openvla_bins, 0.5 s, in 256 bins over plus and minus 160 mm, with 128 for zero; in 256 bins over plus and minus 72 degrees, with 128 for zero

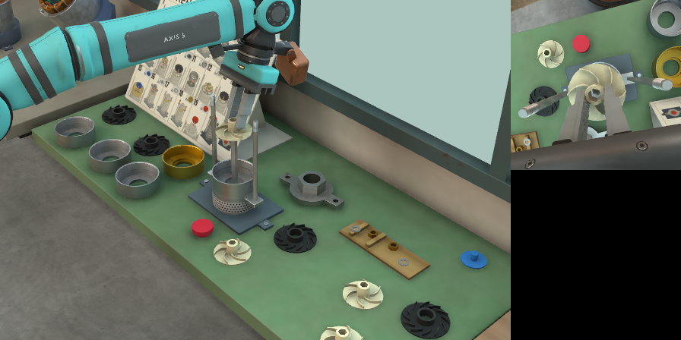R -38 -98 1505, -27 90 34, -66 -43 62, 18. Camera 1779, 0 -82 -57

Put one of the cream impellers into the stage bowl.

129 136 133 127 127 128 29
